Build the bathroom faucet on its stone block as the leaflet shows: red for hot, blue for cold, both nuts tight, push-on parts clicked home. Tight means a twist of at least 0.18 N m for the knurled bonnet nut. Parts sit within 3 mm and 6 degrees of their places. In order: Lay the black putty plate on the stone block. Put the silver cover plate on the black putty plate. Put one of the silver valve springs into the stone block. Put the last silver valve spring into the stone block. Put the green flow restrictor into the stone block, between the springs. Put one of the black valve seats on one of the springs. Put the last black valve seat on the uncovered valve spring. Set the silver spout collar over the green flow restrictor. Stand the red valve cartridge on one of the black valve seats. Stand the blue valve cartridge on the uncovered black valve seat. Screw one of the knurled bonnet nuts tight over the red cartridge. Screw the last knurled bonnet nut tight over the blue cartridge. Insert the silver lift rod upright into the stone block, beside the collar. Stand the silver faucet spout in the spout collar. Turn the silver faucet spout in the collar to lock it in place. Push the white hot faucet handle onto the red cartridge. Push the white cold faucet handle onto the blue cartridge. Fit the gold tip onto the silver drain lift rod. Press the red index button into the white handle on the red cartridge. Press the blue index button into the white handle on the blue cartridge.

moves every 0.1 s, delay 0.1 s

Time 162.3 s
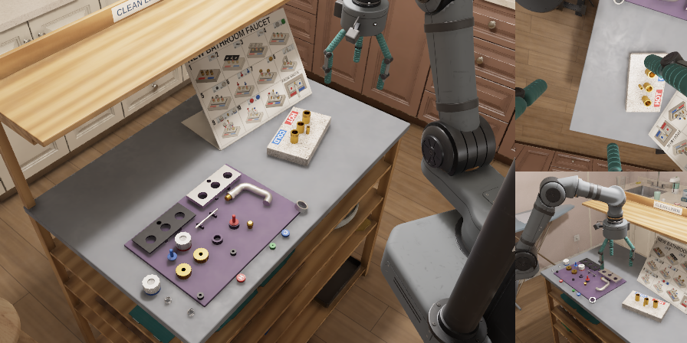C544 R559686523500600500405500468128e580601469

hold
B504503500
B515509500
B529517500
B539525500
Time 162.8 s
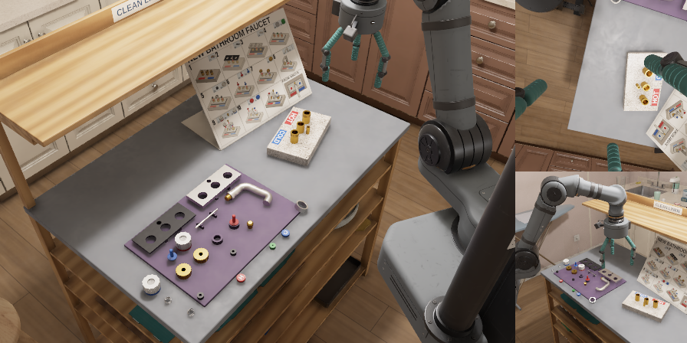C544 R554685527500600501405500468128e574601473

B544529499
B544527499
B537523500
B523515500
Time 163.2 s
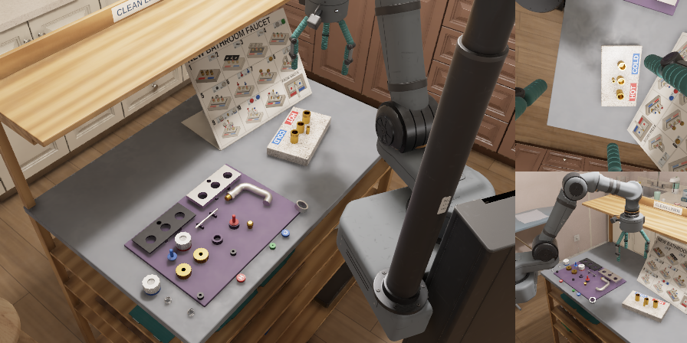C544 R536686542501600500405501468128e557601487

hold
hold
hold
hold
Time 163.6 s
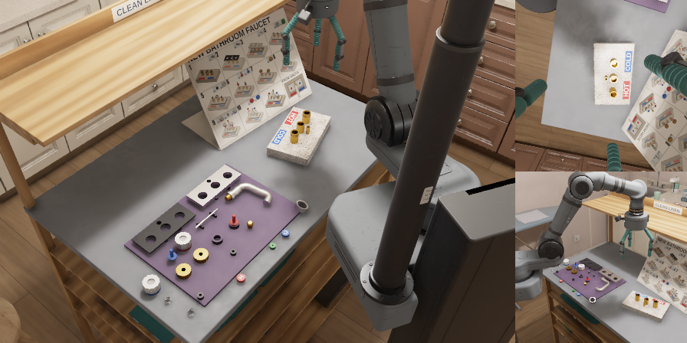C544 R536685542500600500405500468128e556601489

hold
hold
hold
hold
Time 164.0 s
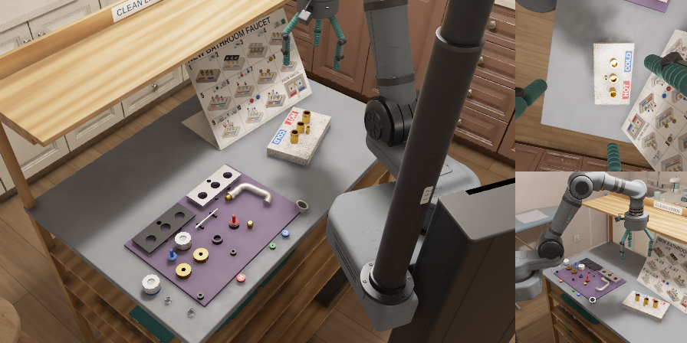C544 R535686543500600500405500468128e556601489

hold
hold
R494498495500498500484
R486496488500496500500
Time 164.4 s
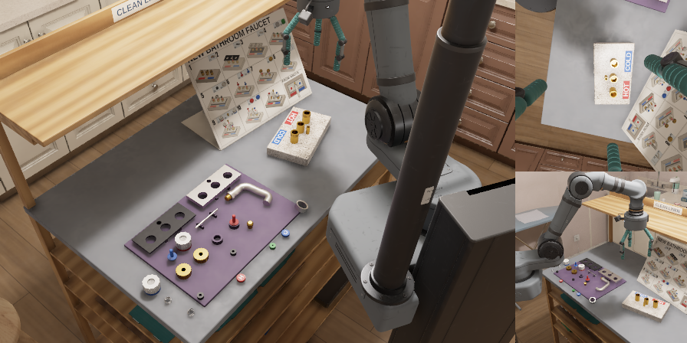C544 R534685542500600500406500467126e556601488

R474499479500493500500
R464505471500490500500
R455511464500488500500
R452515461500486500500
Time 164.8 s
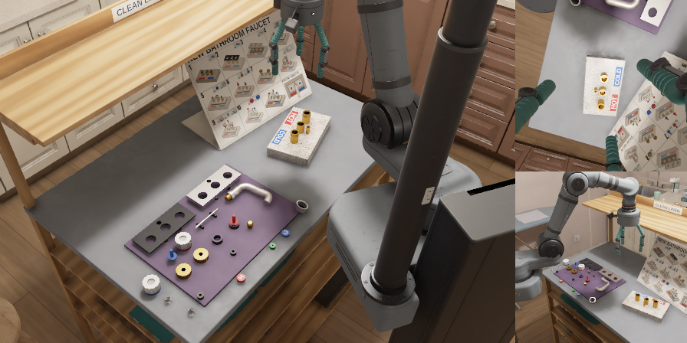C544 R520687531500600501411500454112e549599481

R451518460500486500500
R451520460499486500500
R451522460499486500500
R451523461500486500500
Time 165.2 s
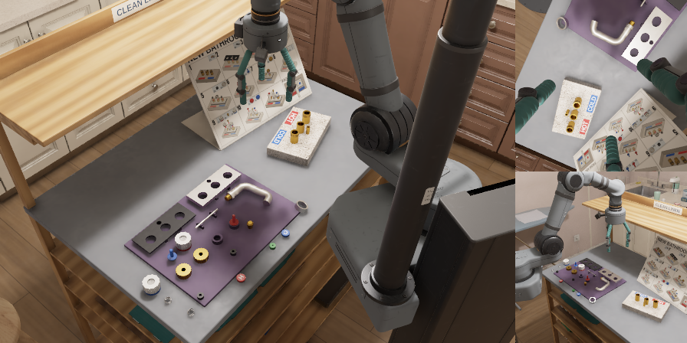C544 R501694515501600500421501438112e540599476

R452525461500486501500
R453526462500486501500
R454527463500486501500
R454529463500486501500
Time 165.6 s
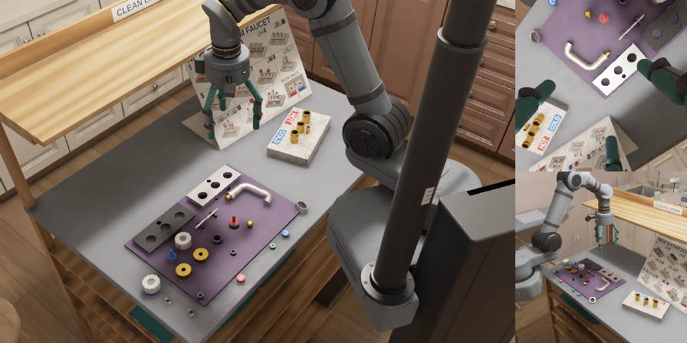C544 R478707497501600500438501422112e521605469

R455531464500486501500
R455533464500486501500
R456536466499486501500
R458539467500486501500
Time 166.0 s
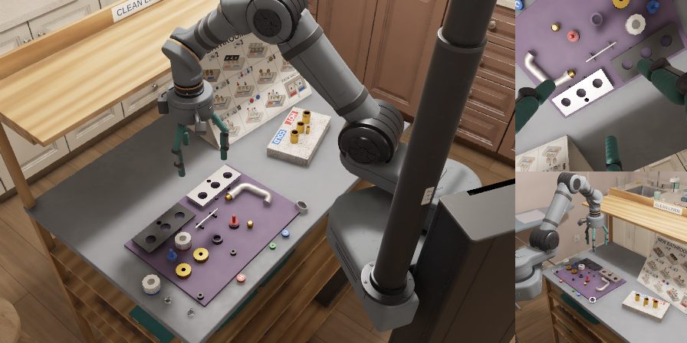C544 R458722481501600500456500410112e503615463

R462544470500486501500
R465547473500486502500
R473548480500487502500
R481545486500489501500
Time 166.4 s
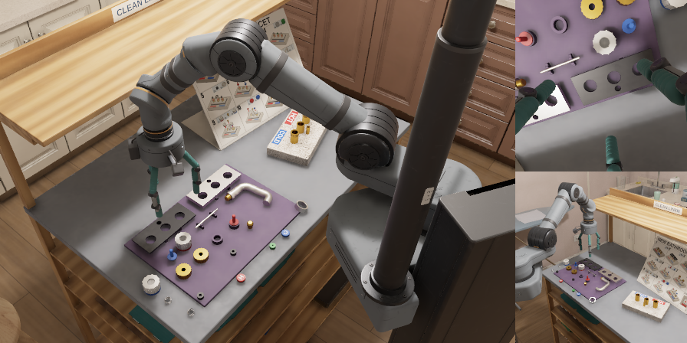C544 R444742469501600500475500403112e488632457

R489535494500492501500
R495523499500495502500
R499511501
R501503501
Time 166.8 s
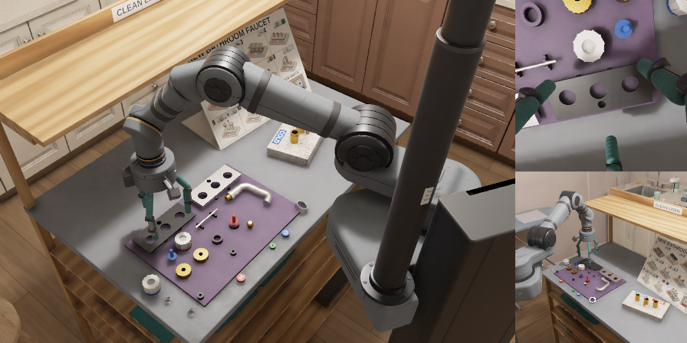C544 R441753467501600500484500401112e484640456

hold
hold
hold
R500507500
